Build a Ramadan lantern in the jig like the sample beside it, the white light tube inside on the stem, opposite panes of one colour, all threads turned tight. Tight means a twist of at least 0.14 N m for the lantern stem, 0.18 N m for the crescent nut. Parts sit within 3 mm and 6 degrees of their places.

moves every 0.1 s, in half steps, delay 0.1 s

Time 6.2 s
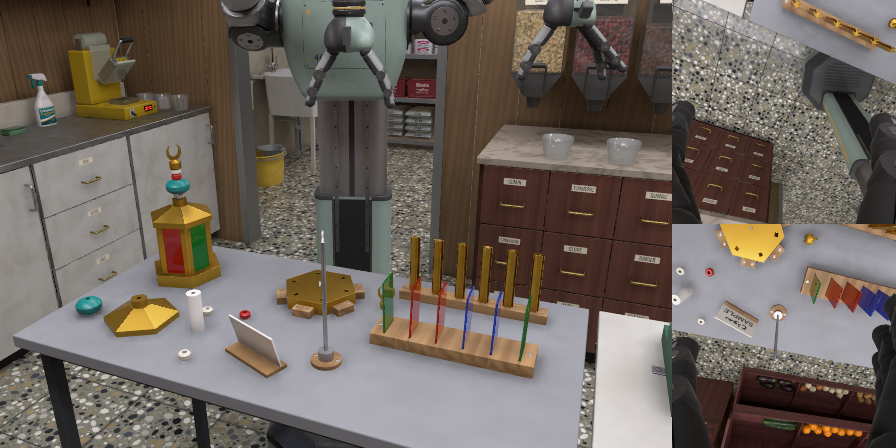C521 R505546530500600501600500491126t500425645i523580644m500574647r477580644e442459572 L607537543500600501400500510126t500576645i523398629m500426647r477398629e623454616

hold
Ri500509493r500509493
Ri500504496r500504496
hold
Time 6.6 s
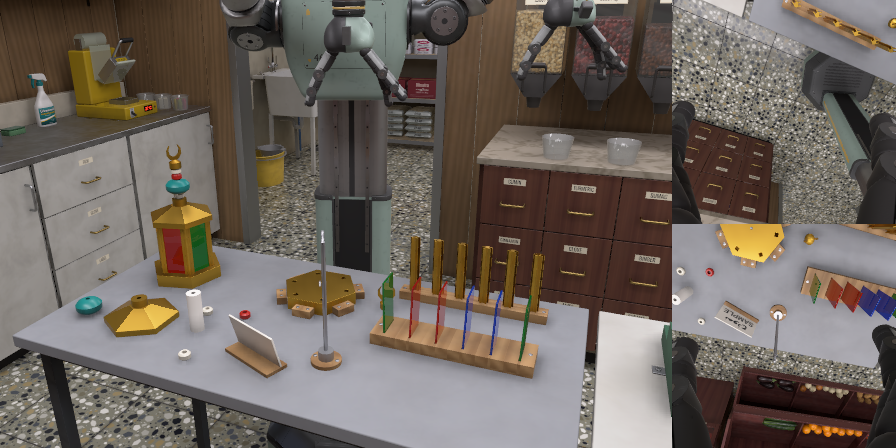C521 R505546530500600501600500491126t500424645i523600632m500574647r477600632e442459572 L607537543500600501400500510126t500576645i523398629m500426647r477398629e623454616

R493498503t500502500m500498500
R475500502500506498500t500506500m500495500
R451502502501512494500t500509500m500492500
R418506505502520490500t500510500m500490500
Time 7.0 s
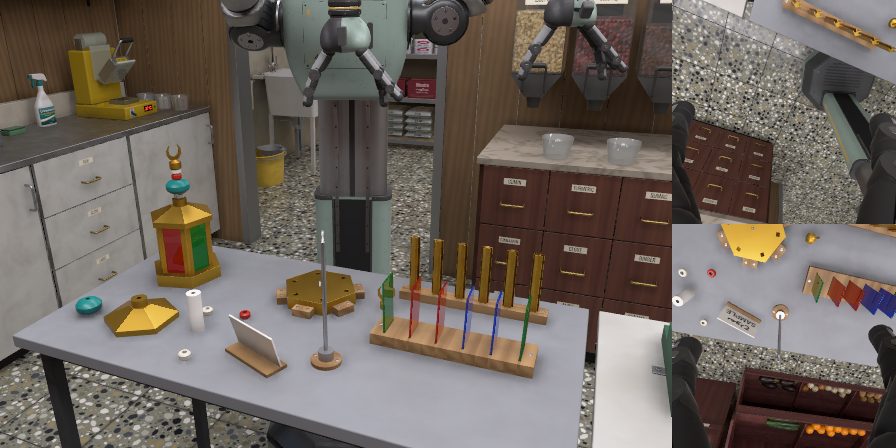C521 R502546530501600501599500488123t500428645i523599633m500570647r477599633e440459572 L608537543500600501400500510126t500576645i523398629m500426647r477398629e623454616

R392508504500526486500t500510500m500490500
R376510504501530484500t500508500m500490500e368524527
R371510505501532484500t500507499m500489499e369528541
R373510505498534486500t500506499m500489499e374536550
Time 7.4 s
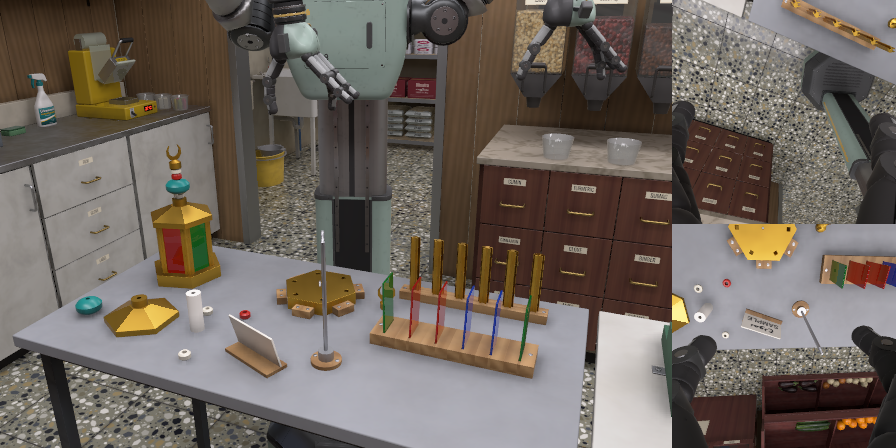C521 R478548529511599500594489468100t500440646i523599633m500557647r477599633e414463575 L607536543500600501400500510126t500576645i523398629m500426647r477398629e623454616

R373512505496534485500t500506500m500489500e381544559
R374514503496532485500t500507500m500490500e390546567
R374514503496532485500t500508500m500489500e401548573
R374518503494534485500t500509500m500489500e412552577
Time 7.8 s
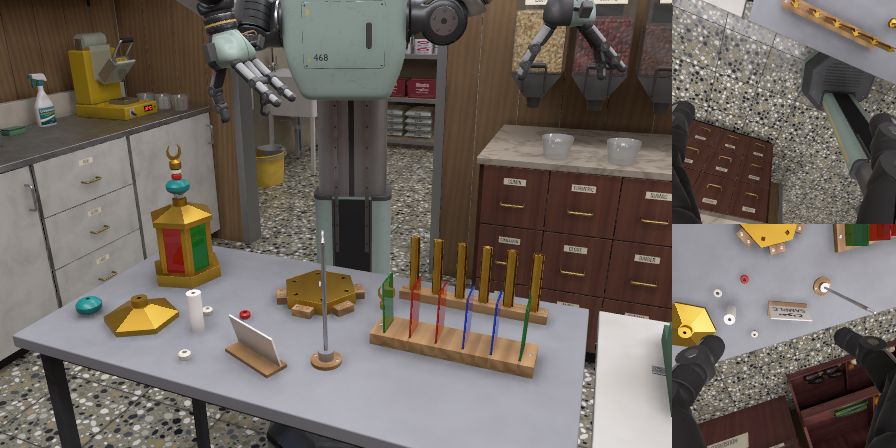C521 R448551529523597493579477444077t500447645i523599633m500542646r477599633e382475593 L607536543500600500400500510126t500576645i523398629m500426647r477398629e623454616

R373522505494534485500t500509499m500495500
R375524506494532487500t500509499m500495500
R380526504492532488500t500509500
R388528504492532488500t500509500
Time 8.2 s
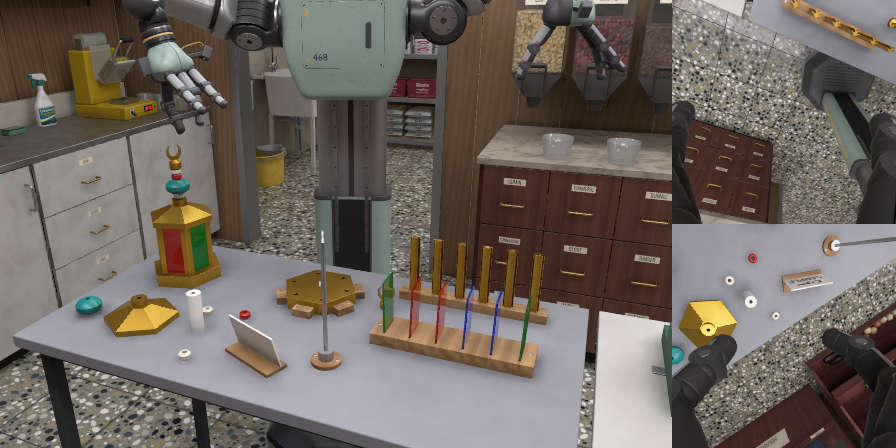C521 R424556529530594483563467429062t500456645i523599633m500536646r477599633e369485607 L607536543500600500400500510126t500576645i523398629m500426647r477398629e623454616

R398526503491528490500t500505500 L502500502
R427520502493520495500t500505500e480532547
R455512501496512497500t500502500i500504497m500495500r500504497
R482502501498506498500t500506499i500501499m500489498r500501499
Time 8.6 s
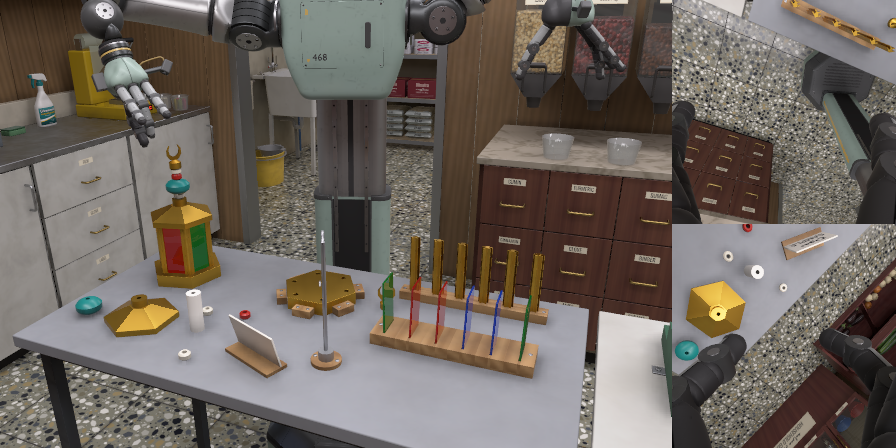C521 R404561529532591472546459421054t500463645i523599633m500534646r477599633e361497621 L607536543501600500400500510126t500576645i523398629m500426647r477398629e623454616

R498500502t500501500i500504497m500499500r500504497
Rm500504500
hold
hold
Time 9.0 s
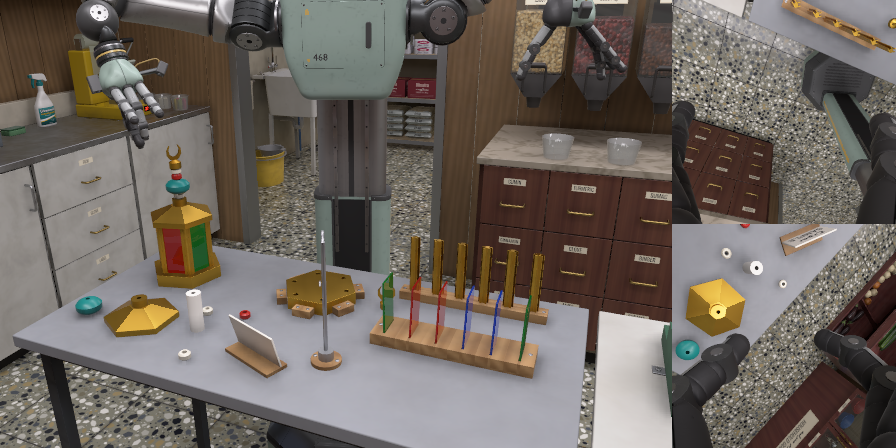C521 R403561529532590471545459420049t500465645i523602630m500531646r477602630e360498623 L607537543500600501400500510126t500576645i523398629m500426647r477398629e623454616

hold
R501496504i500502498r500502498
R501496504
hold
hold
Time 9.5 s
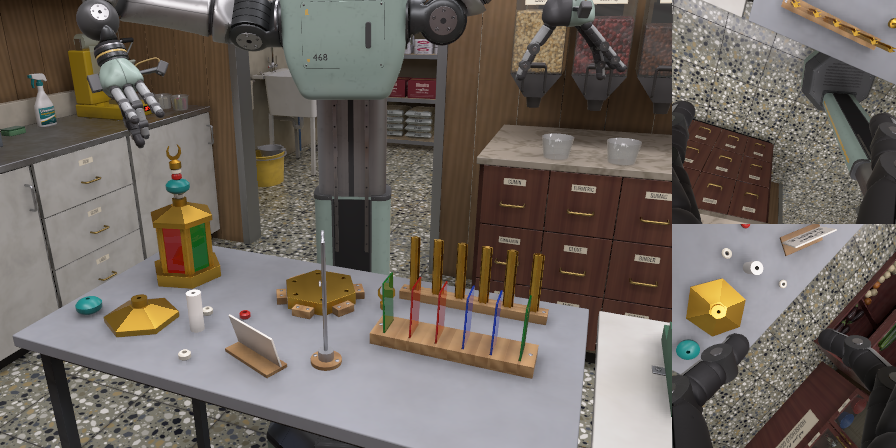C521 R403561529532590471545459421051t500464645i523601631m500533646r477601631e360498623 L607536543500600501400500510126t500576645i523398629m500426647r477398629e623454616

hold
L502498502500498500500
L502500502500496502500
L504500501497492504500
L506500501497488506500
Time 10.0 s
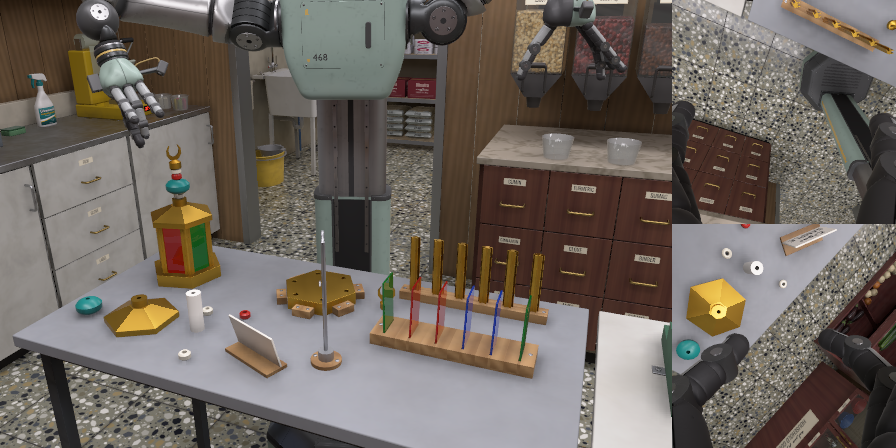C521 R403561529532590471545459420051t500464645i523601631m500533646r477601631e360498623 L607537543500600500400500508126t500576645i523398629m500426647r477398629e623454616

L508502501495484507500
L508504499494478509500
R501498504 L509504497496474512500e518520511
L509504495496472513500e518520513
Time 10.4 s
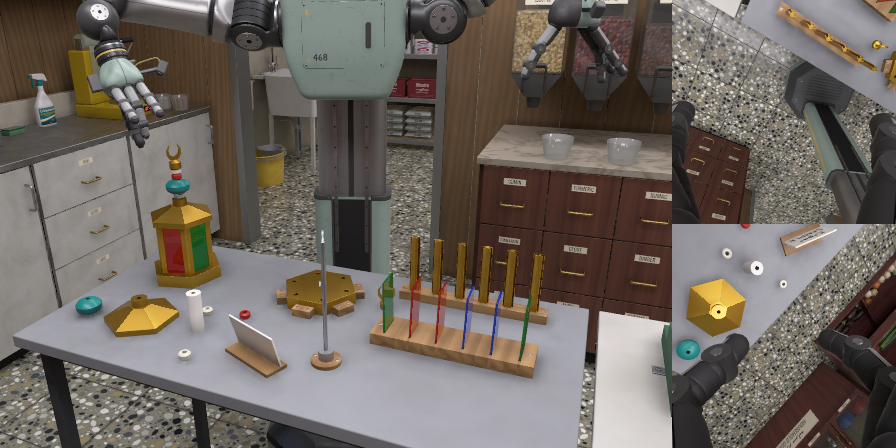C521 R403561529532590471545459421051t500464645i523601631m500533646r477601631e360498623 L608537542494600496400494494126t500576645i523398629m500426647r477398629e627458618

L509504493495468515500e524528514
L507506493495464519500e528536515
L508510491494462521500e530542515
L506512489496458524500e530546513
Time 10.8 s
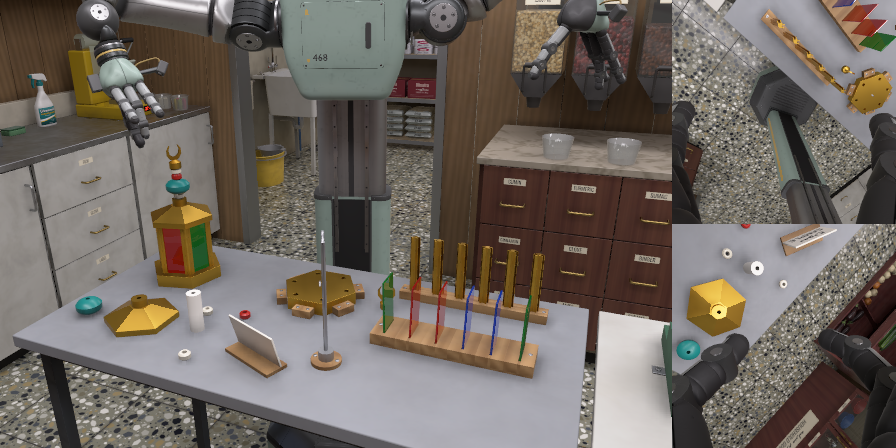C521 R403561530532590472545459420051t500464645i523601631m500533646r477601631e360498623 L610539539481597489409478466126t500576645i523398629m500426647r477398629e634467623

L502514486500456526500
L499514484501456529500
L495516481503454531500
L488518476505454533500e528564501
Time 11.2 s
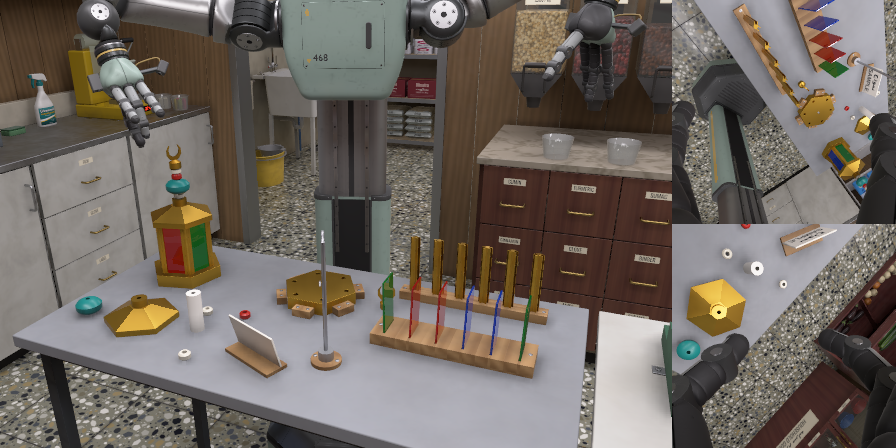C521 R403561530532590471545459421051t500464645i523601631m500533646r477601631e360498623 L610542536468593481428463441126t500576645i523398629m500426647r477398629e639476625

L480518472508454536500e523562494
L475516469512454538500
L467516466515456541500
L458516461517458541500e515576472
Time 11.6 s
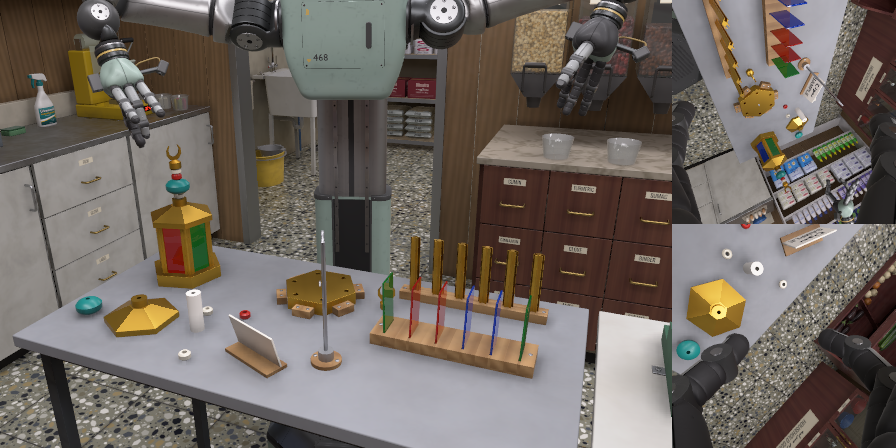C521 R403561530532590471545459421051t500464645i523601631m500533646r477601631e360498623 L605546528451583473465453419126t500576645i523398629m500426647r477398629e645491624

L448514457521458542500e510582463
L439508453525460545500e505580456
L429502452529466545500
L417498452533470544500
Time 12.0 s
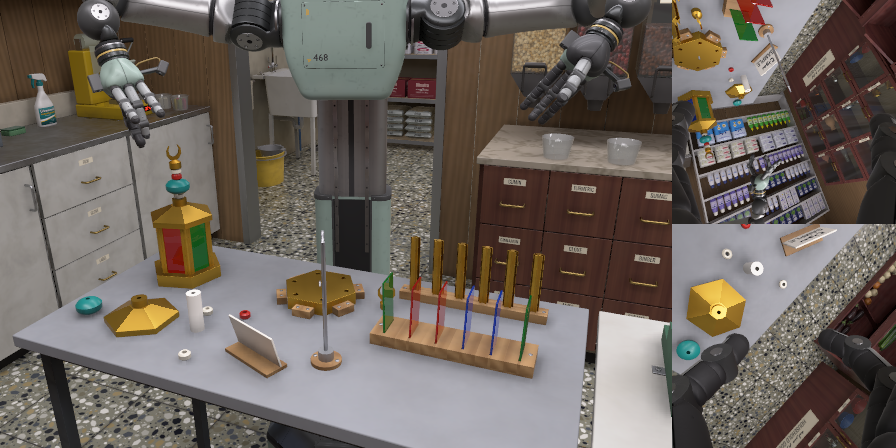C521 R403561530532590471545459420051t500464645i523601631m500533646r477601631e360498623 L592548518435569469506464407126t500576645i523398629m500426647r477398629e647507617

L407492450536472542500e485560433
L397484450539474543500e480550426
L388474455542478539500e471544420
L377470459545484536500e460540412
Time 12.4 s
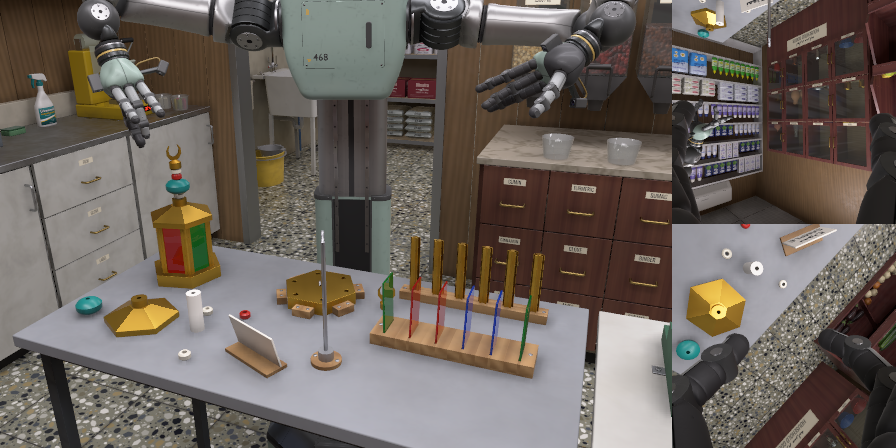C521 R403561529532590472545459420051t500464645i523601631m500533646r477601631e360498623 L571546506421554472532498405126t500576645i523398629m500426647r477398629e644520603

L372466465547486532500e455528407
L367466472552488529500e449516406
L363470481555492523500e442504409
L364478490560494516500e434494410
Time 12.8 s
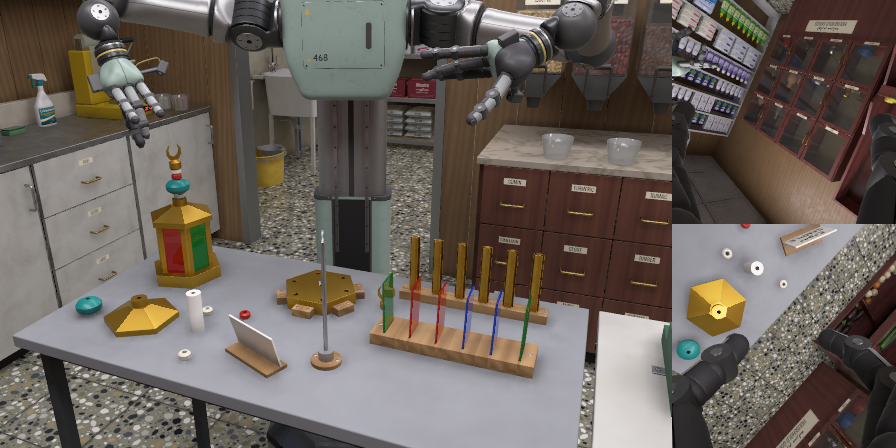C521 R403561529532590472545459420051t500464645i523601631m500533646r477601631e360498623 L539539498411543484536545418126t500576645i523398629m500426647r477398629e632527578

L368490500565496509500e427488413
L373506509569496501500e424480420
L375522518572494492500e417474423
L387534524574492484500e414472431
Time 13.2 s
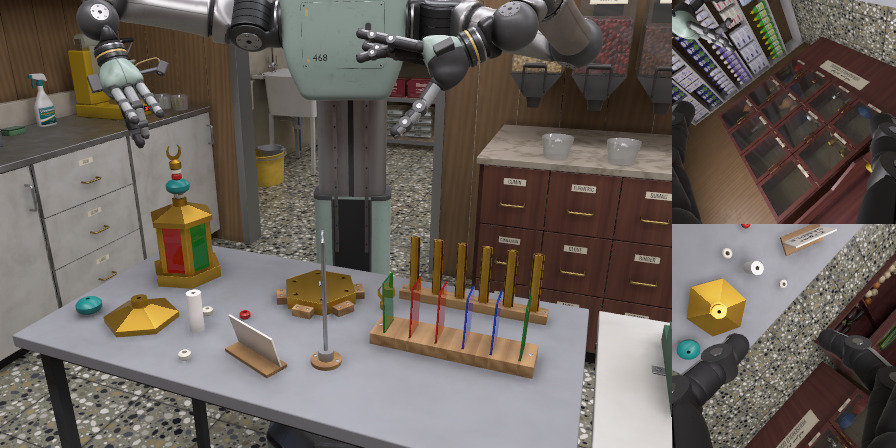C521 R403561530532590472545459420051t500464645i523601631m500533646r477601631e360499623 L514539499410544501537576447126t500576645i523398629m500426647r477398629e620524565

L400544528571490475500e413464437
L412552530570486467500e408462444
L426554530565482462500e410458457
L439554528560478457500e411452461
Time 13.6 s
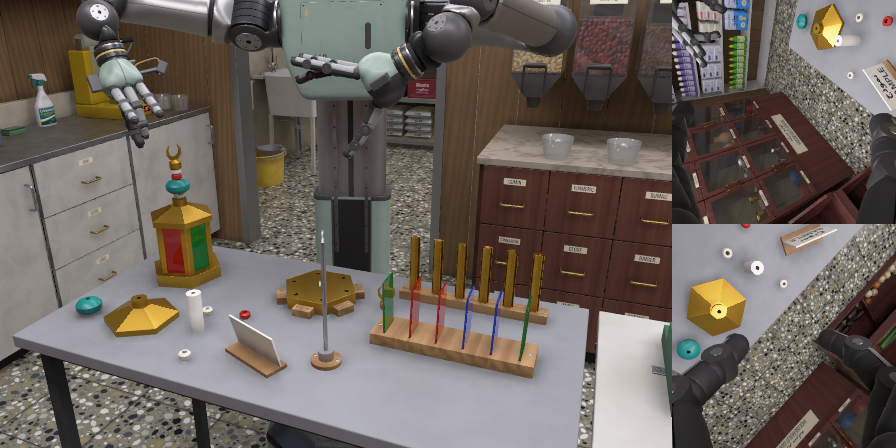C521 R402561530532590472545459420051t500464645i523601631m500533646r477601631e360499623 L492550504419556520556583496126t500576645i523398629m500426647r477398629e602517551

L451552524554474454500e410450471
L465546518547472451500e409450475
L473542514541468450500e410450483
L483534507533464451500e414448492
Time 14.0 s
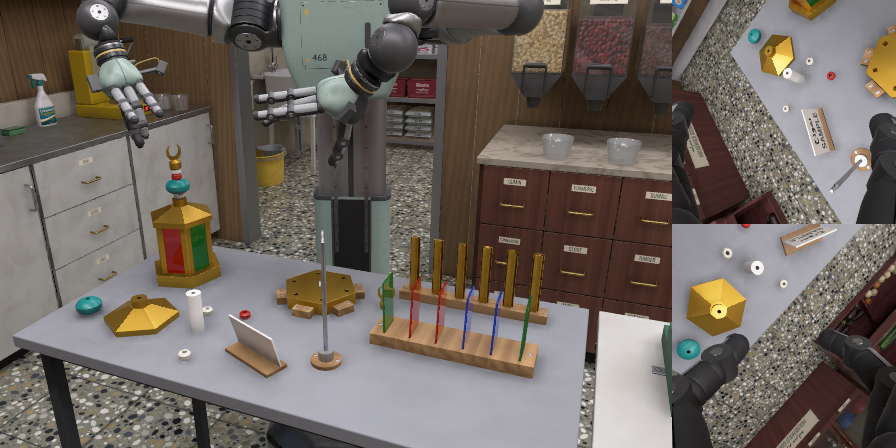C521 R402561530532590471545459420051t500464645i523601631m500533646r477601631e360499623 L482561509437571531577552537126t500576645i523398629m500426647r477398629e583506544

L492530501527462450500e415452496
L499522494520460453500e416454502
L504514490514458454500e422456507
L509506485507458457500e425460510
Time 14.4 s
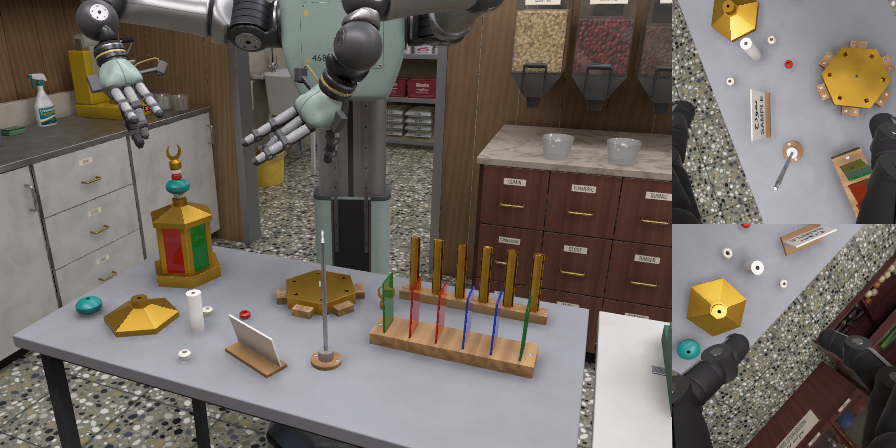C521 R402561530532590471545459420051t500464645i523601631m500533646r477601631e360499623 L481568508457585530573514567126t500576645i523398629m500426647r477398629e566496543

L511498482505458460500e427462514
L513492480502458464500e430464517
L514488478497460467500e436470518
L514484478495462471500e440474518
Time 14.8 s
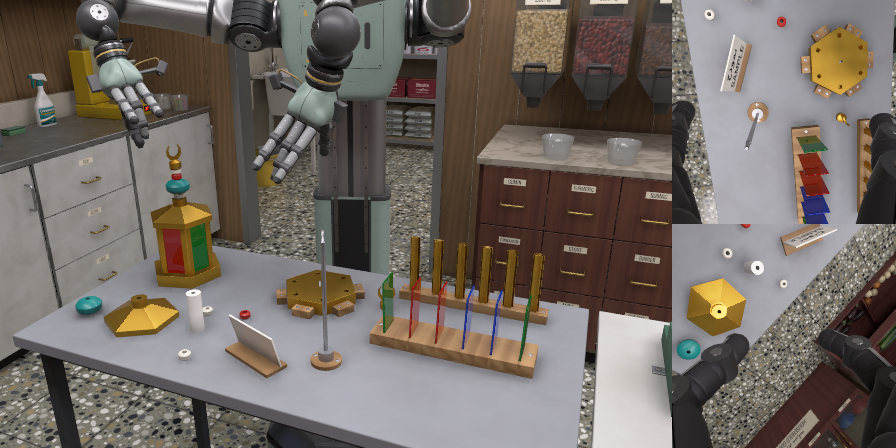C521 R402561530532590471545459420051t500464645i523601631m500533646r477601631e360499623 L483568503475594522550493587126t500576645i523398629m500426647r477398629e552487546

L514480478492464474500e444476521
L513476480490466476500e448480522
L511474482489468480500e452484518
L511474482490472484500e457488517
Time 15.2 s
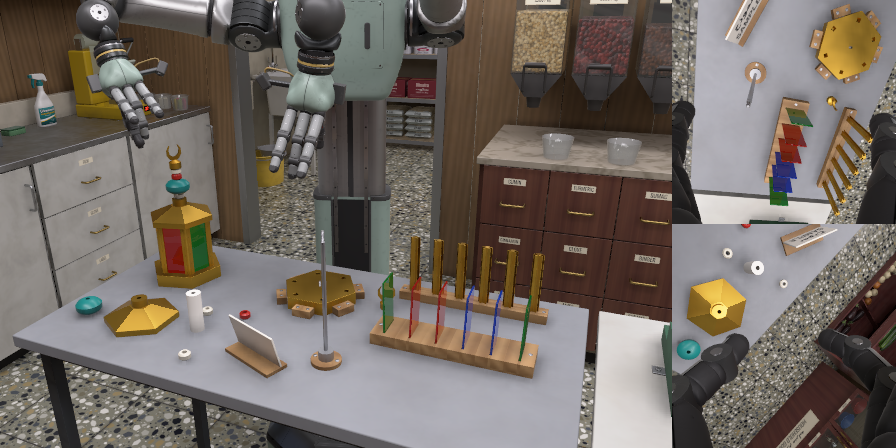C521 R402561530532590472545459420051t500464645i523601631m500533646r477601631e360499623 L486563497489599511523491597126t500576645i523398629m500426647r477398629e542481550

L511476486490476486500e461490518
L510478489492480488500e467494515
L508480491491482490500e471494513
L507484493493486493500
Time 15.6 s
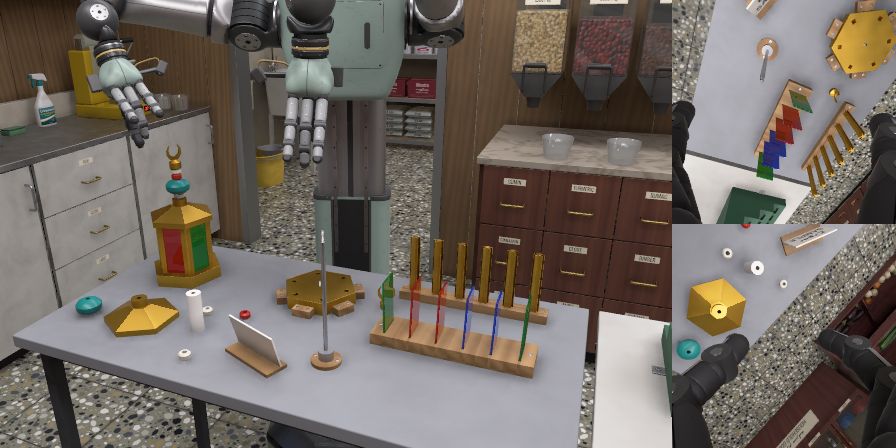C521 R402561530532590471545459421051t500464645i523601631m500533646r477601631e360498623 L487558493497600504505497600126t500576645i523398629m500426647r477398629e535478554

L504488499495490495500
L504492499
hold
hold
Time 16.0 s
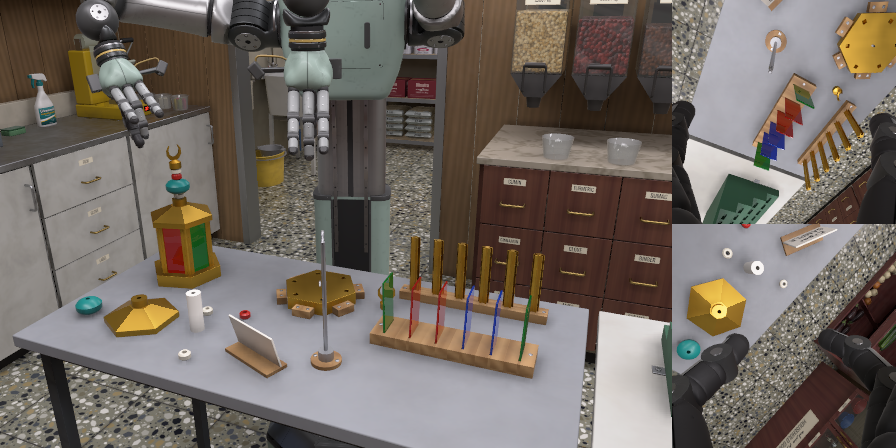C521 R402561530532590471545459420051t500464645i523601631m500533646r477601631e360498623 L488556491500600500498500600126t500576645i523398629m500426647r477398629e532477555

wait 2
L505498507
L507496509
hold
L507498505
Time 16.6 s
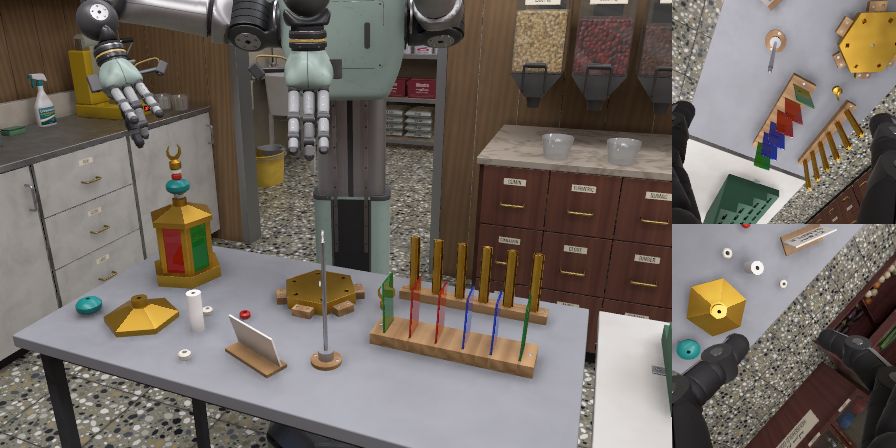C521 R402561530532590471545459420051t500464645i523601631m500533646r477601631e360498623 L488556492500600500499500600126t500576645i523398629m500426647r477398629e533476555

L505500505
hold
Lt500499500m500501500
L504512503t500496500m500504500
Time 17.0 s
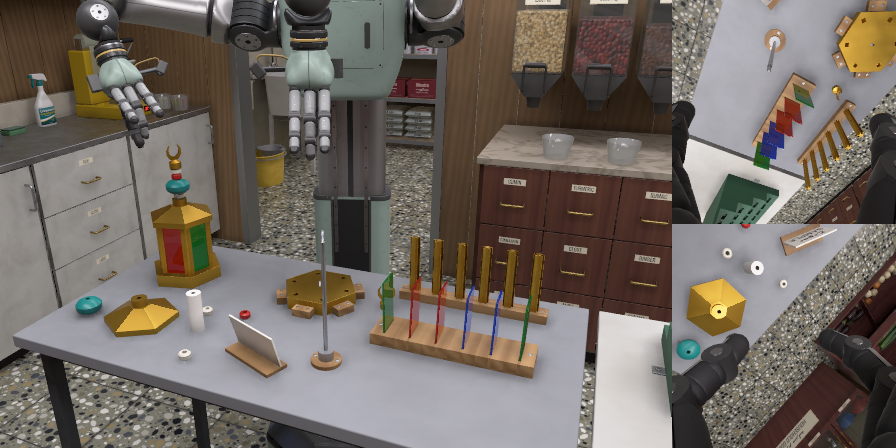C521 R402561530532590471545459420051t500464645i523601631m500533646r477601631e360498623 L488556492500600500499500600126t500575645i523398629m500426647r477398629e533476555

L502532498t500493500m500508500
L499560494t500491500m500510500
L494588489t500490500m500510500
L492602485t500491500m500510500e475588478
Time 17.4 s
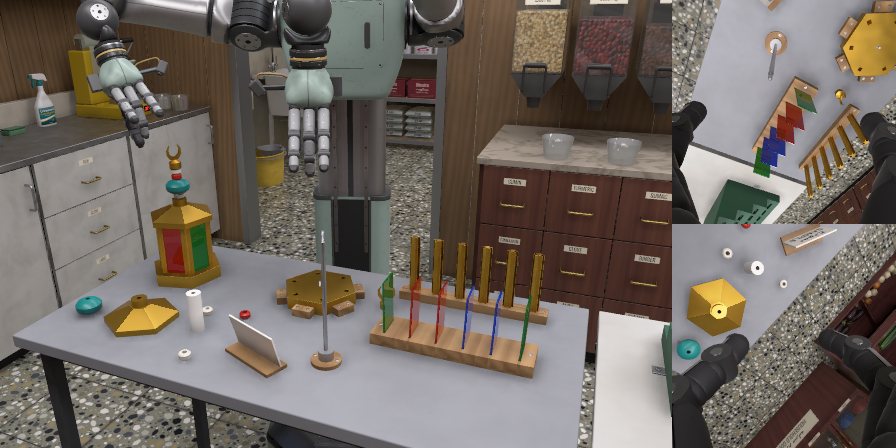C521 R403561530532590471545459421051t500464645i523601631m500533646r477601631e360498623 L487566491500600500499500600113t500567645i523398629m500436647r477398629e533480553

L494604487t500492500m500510500e475590482
L499584494t500494500m500511500e482570489
L502556500t500494499m500511500
L503526505t500493499m500511500
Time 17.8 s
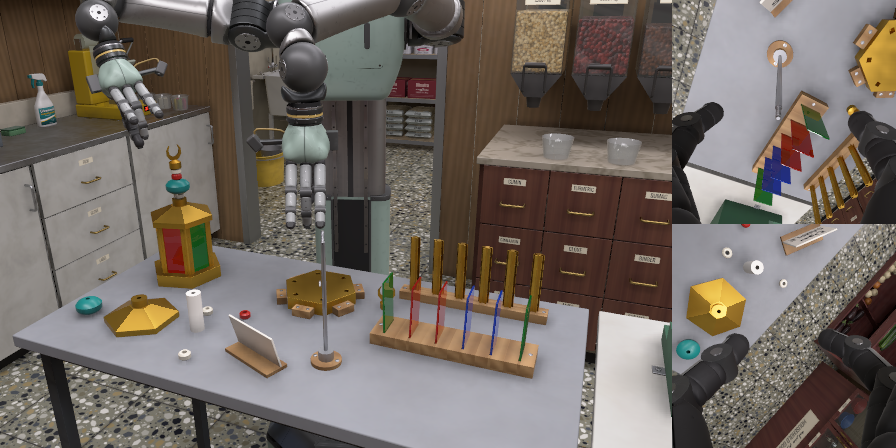C521 R402561529532590472545459420051t500464645i523601631m500533646r477601631e360499623 L486586487500600501499499600092t500558646i523398629m500449647r477398629e530497549

Lt500492500m500511500
Lt500492500m500511500
L504498503t500491500m500512500
L504500503t500491500m500512500
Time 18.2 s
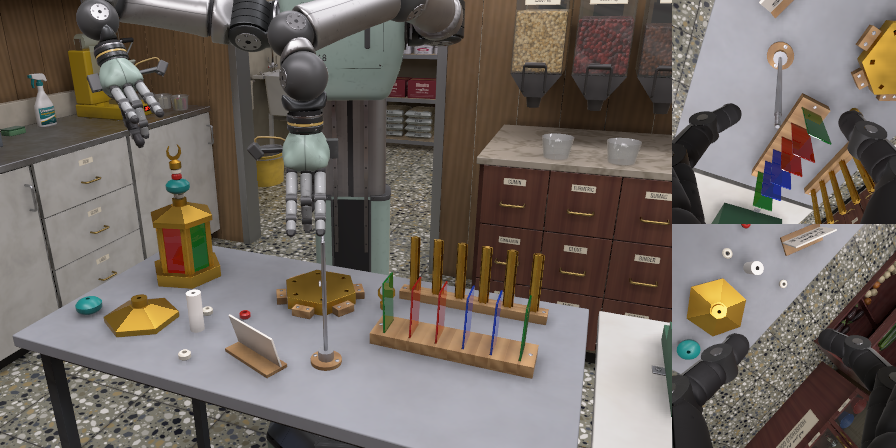C521 R403561530532590471545459421051t500464645i523601631m500533646r477601631e360499623 L486588488500600500499500600068t500549645i523398629m500464647r477398629e529499549

Lt500491500m500510500
Lt500491500m500505500
Lt500491500m500504500
Lt500490500
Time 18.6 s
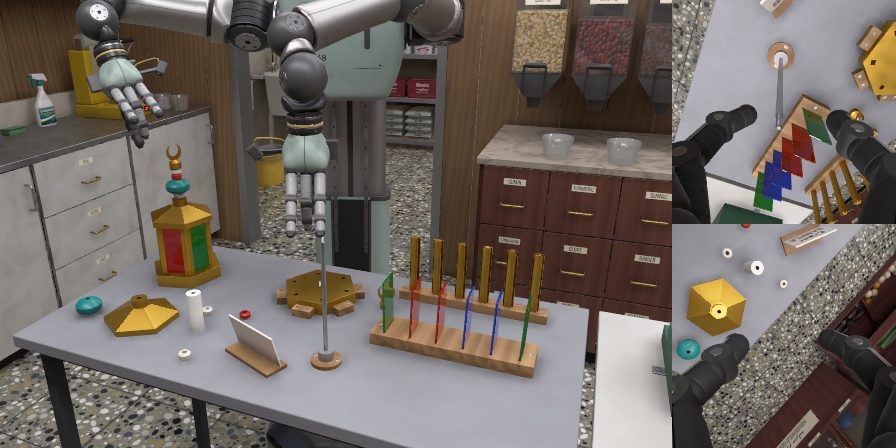C521 R402561529532590472545459420051t500464645i523601631m500533646r477601631e360499623 L486588487500600500499500600051t500540645i523398629m500472647r477398629e529499549

Lt500489500
Lt500495499m500508498
Lm500502500
L516504503t500497500m500504500
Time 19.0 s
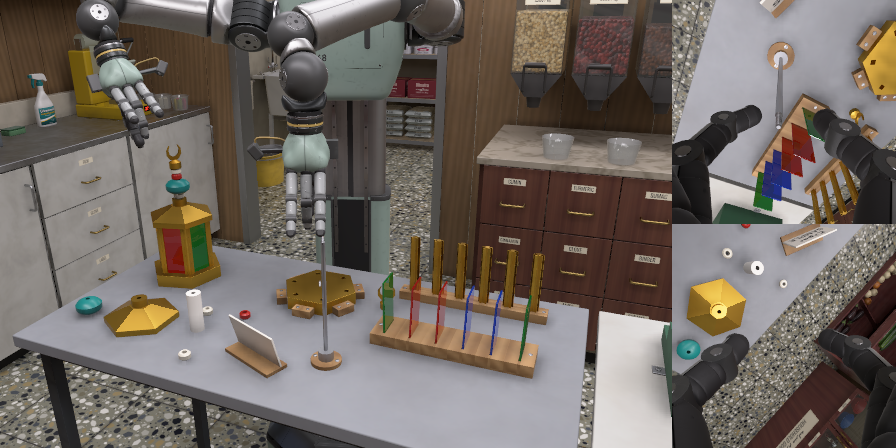C521 R402561530532590471545459420051t500464645i523601631m500533646r477601631e360499623 L486588487500600500499500600036t500531645i523398629m500477646r477398629e529499549

L532510501t500494500m500504501e520514489
L536528500500498500500t500491500m500505500
L530550501t500489500m500505500
L516566503t500495499m500508498
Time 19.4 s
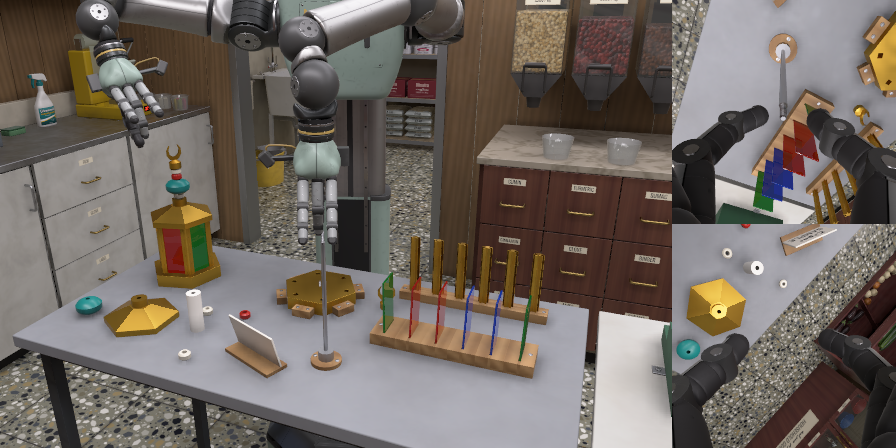C521 R403561530532590471545459421051t500464645i523601631m500533646r477601631e360498623 L491593487500600500498500600026t500525645i523398629m500481647r477398629e534501547

L506570503t500499500m500501500
L501570504t500498500m500500501
L501566504t500498500m500502500
L503552505t500490497i500502502m500515494r500502502e480554509
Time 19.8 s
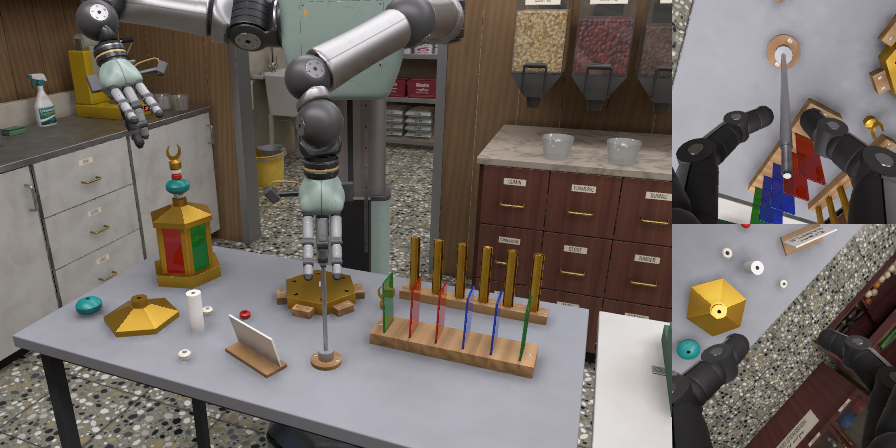C521 R402561530532590471545459420051t500464645i523601631m500533646r477601631e360498623 L492608487500600501498499600019t500521645i523398629m500484647r477398629e533511546

L506536503t500499500i500500499m500499500r500500499e480548509
L505520505t500499501e485530508
Li500498498m500491503r500498498e489514506
Li500498498m500496501r500498498
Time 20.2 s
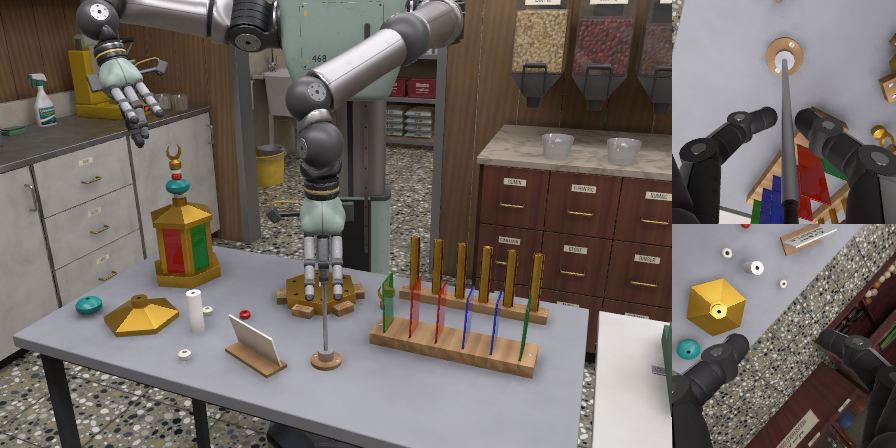C521 R403561529532590471545459420051t500464645i523601631m500533646r477601631e360499623 L492616487500600500498500600014t500518645i523401632m500486646r477401632e531519547

Lm500499500
hold
hold
Li500497498r500497498
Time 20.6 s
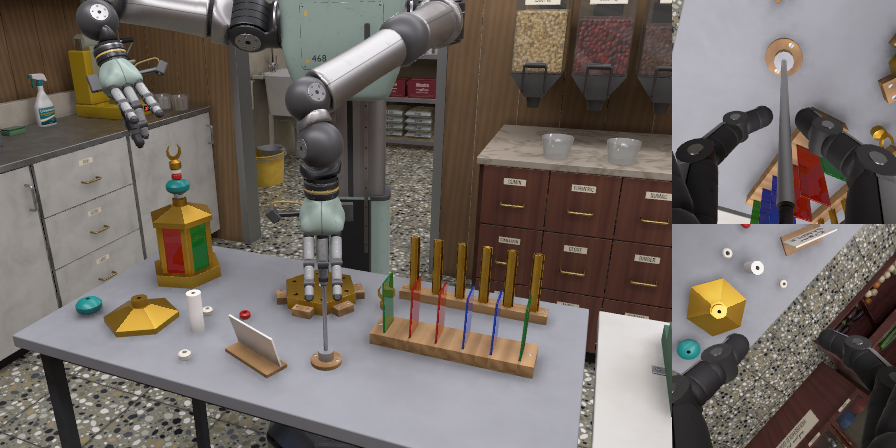C521 R402561530532590471545459420051t500464645i523601631m500533646r477601631e360499623 L492616487500600500498500600016t500518645i523401633m500484647r477401633e531519547

L505496505
Li500496496r500496496
hold
Li500498498r500498498
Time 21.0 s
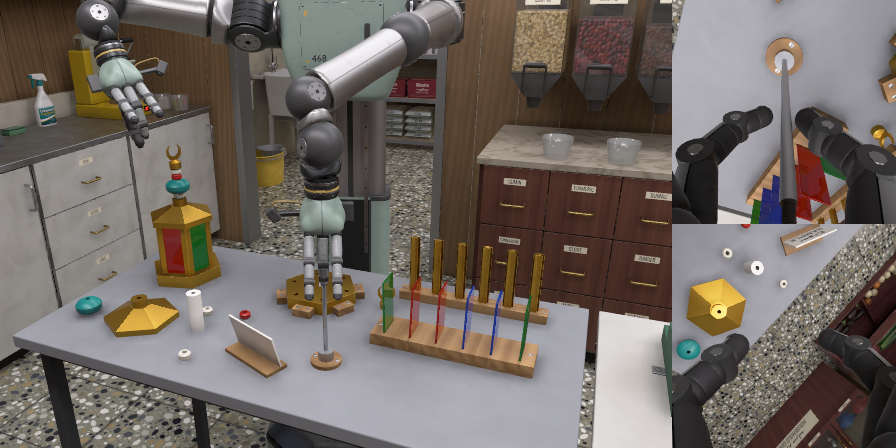C521 R402561530532590471545459420051t500464645i523601631m500533646r477601631e360499623 L492615487500600500498500600016t500518645i523399630m500484647r477399630e531519547

hold
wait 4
L505500505
L505504505
L503508505
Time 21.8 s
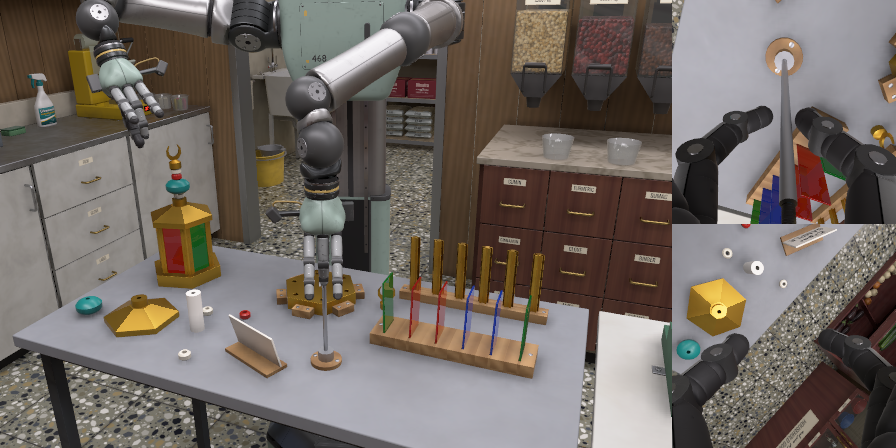C521 R402561530532590471545459420051t500464645i523601631m500533646r477601631e360499623 L492616487500600500498500600016t500518645i523397629m500484647r477397629e531519547

L503510505
L503510507
L505510505
L505498505
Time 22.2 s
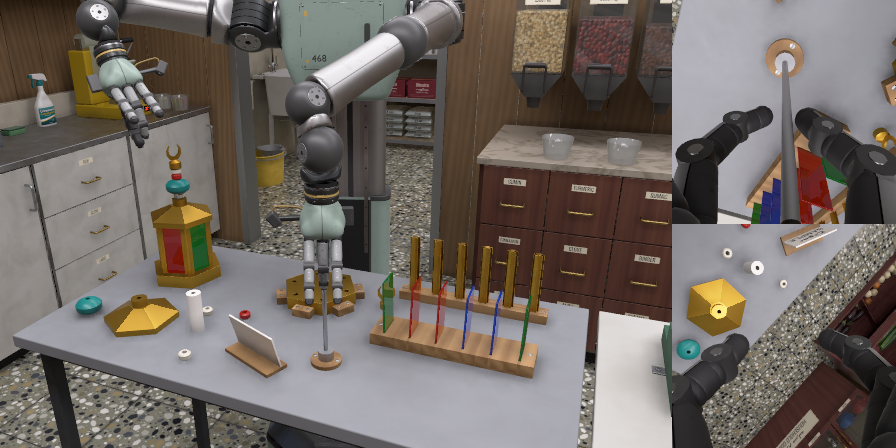C521 R402561530532590471545459421051t500464645i523601631m500533646r477601631e360499623 L492618486500600500498500600016t500518645i523397629m500484647r477397629e530521547

L505496507
hold
hold
hold
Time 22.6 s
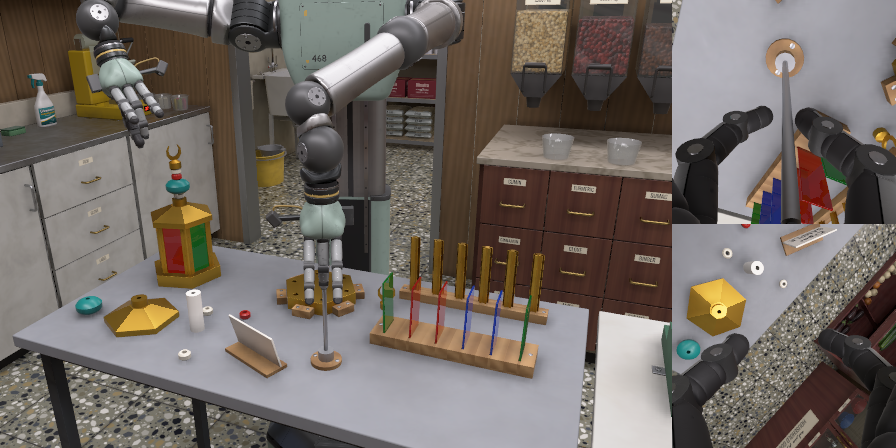C521 R402561529532590471545459420051t500464645i523601631m500533646r477601631e360499623 L492617486500600500498500600016t500518645i523397629m500484647r477397629e530521547

hold
L505498509t500498500m500501500
L504498511t500495500m500504500
Lt500494500m500505500
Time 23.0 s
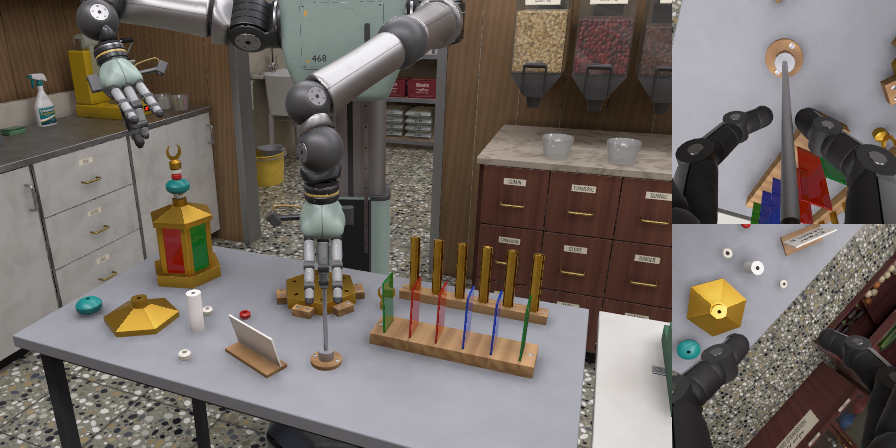C521 R402561530532590471545459421051t500464645i523601631m500533646r477601631e360499623 L492617487500600500498500600015t500517645i523397629m500484647r477397629e531520547

Lt500494500m500505500
Lt500494500m500505500
Lt500500499m500505500
L503500505t500497498m500504498
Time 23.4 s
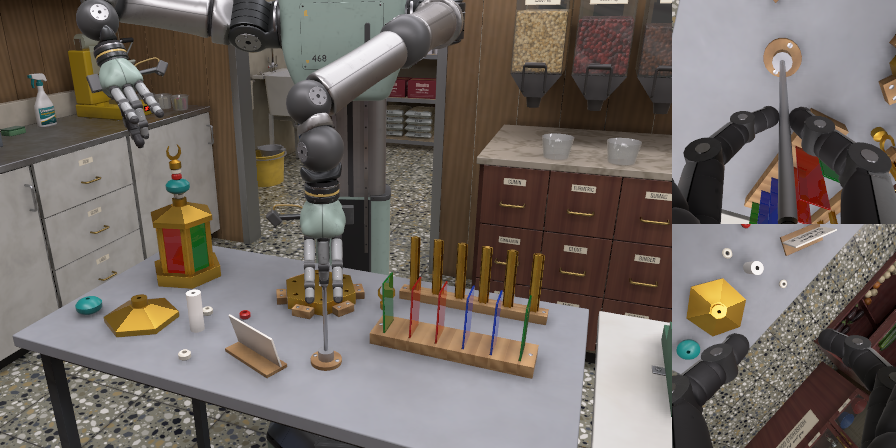C521 R403561530532590471545459421051t500464645i523601631m500533646r477601631e360499623 L492617487500600500498500600006t500512646i523397629m500489647r477397629e531520547

Lt500491496i500504504m500513494r500504504
Lt500484493i500506505m500520489r500506505
Lt500483492i500506505m500522488r500506505
Li500506505m500522488r500506505
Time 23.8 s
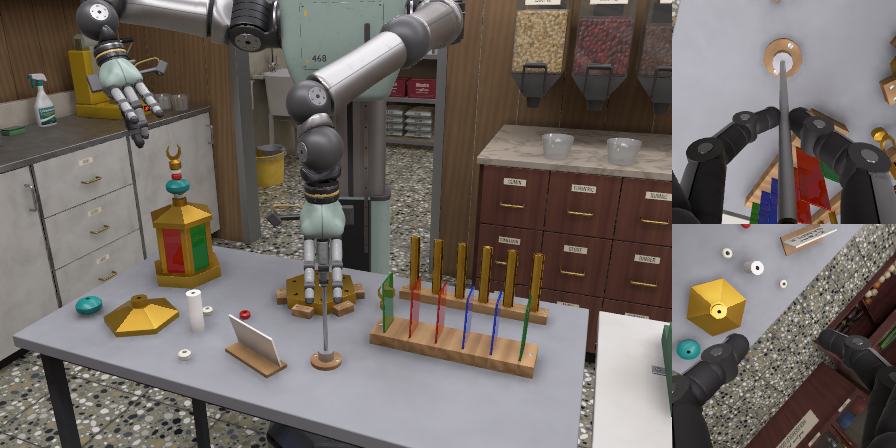C521 R402561530532590471545459420051t500464645i523601631m500533646r477601631e360499623 L492617487500600500498500600003t500511645i523400632m500491646r477400632e531520547

Li500506505r500506505
L503496505i500507505r500507505
L503486505i500506504r500506504
L503472507
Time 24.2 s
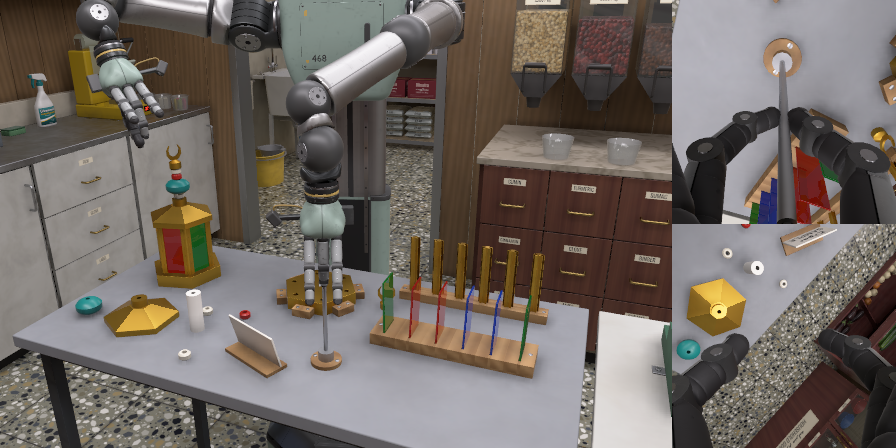C521 R402561530532590471545459420051t500464645i523601631m500533646r477601631e360499623 L492617487500600500498500600002t500511645i523407638m500491646r477407638e531520547

L503450517500504502500i500505503r500505503
L504432535500510502500
L504428563500518500500i500505503r500505503
L499436591500528500500
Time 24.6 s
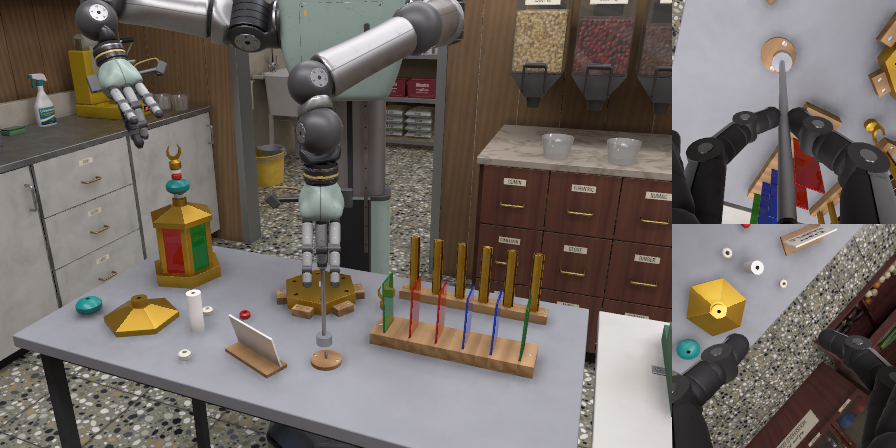C521 R402561529532590472545459420051t500464645i523601631m500533646r477601631e360499623 L491608490500600500502500600002t500511645i523413641m500491646r477413641e539512544

L494450610500534500500
L494462623500536500500e545460499
L492478633502538500500e534466502
L492492634502538500500e520482501
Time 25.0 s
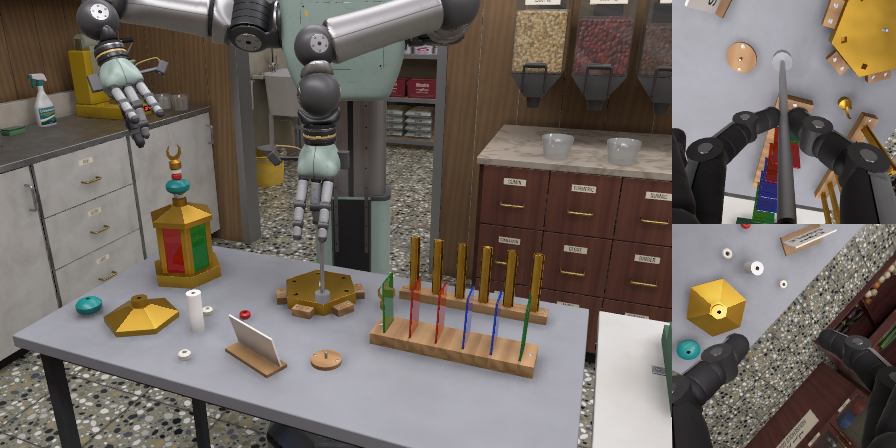C521 R403561530532590471545459421051t500464645i523601631m500533646r477601631e360499623 L490597512500600499525501597002t500511645i523416643m500491646r477416643e554502543

L492500634502536500500e506492501
L495500627502534500500e496498501
L496514607502532500500e488508500
L497534579502528500500e482524497
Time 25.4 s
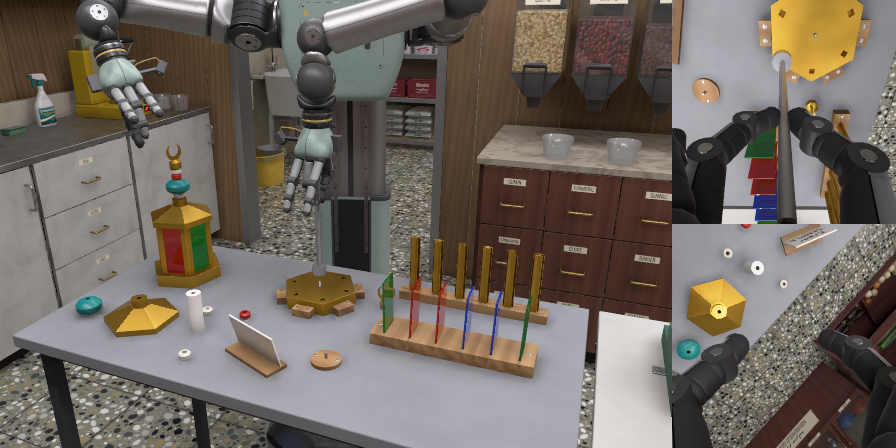C521 R402561530532590472545459421051t500464645i523601631m500533646r477601631e360499623 L487596540499600499550501587002t500511645i523416643m500491646r477416643e557499543

L498544546502520500500e482526497
L500544524502512500500
L503528509
L503508505502502500500
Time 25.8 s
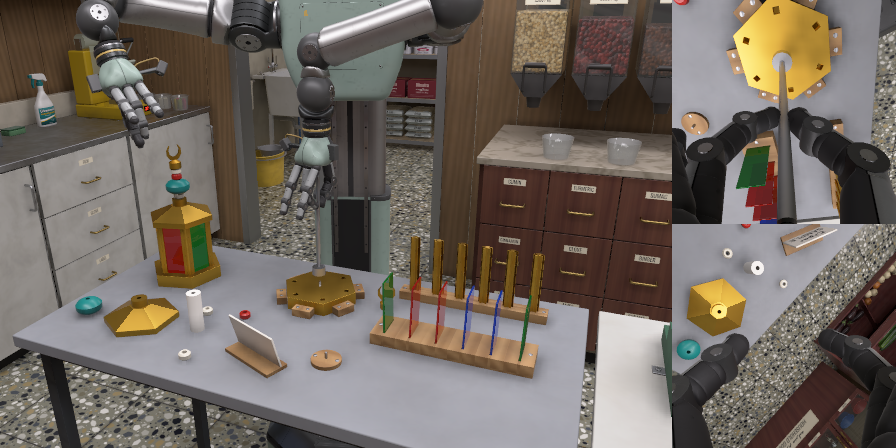C521 R402561530532590472545459420051t500464645i523601631m500533646r477601631e360499623 L487605552499600500563500578002t500511645i523416643m500491646r477416643e554504542

hold
hold
hold
hold
